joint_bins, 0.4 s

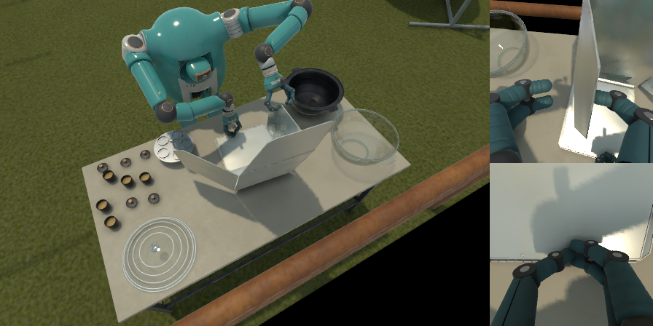R joints 84 15 -90 98 -121 76 18, 342 93 20, 17 6 -98, -3 -100 -7, 0, tips 0 -5 142, 12 6 144, -12 5 142. L joints 109 81 -86 124 -115 75 -9, 526 258 332, 63 13 -76, 15 -99 -5, 46, tips 0 32 129, 12 -31 131, -12 -31 131. Torso joints 468. Base. Camera 1191 -214 1185, -48 21 -85, 41 91 0

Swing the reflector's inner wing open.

128 128 128 128 128 128 128 0 128 128 128 128 128 128 128 128 128 117 173 124 121 127 95 42 93 128 128 128 128 128 128 128 128 128 128 128 128 128
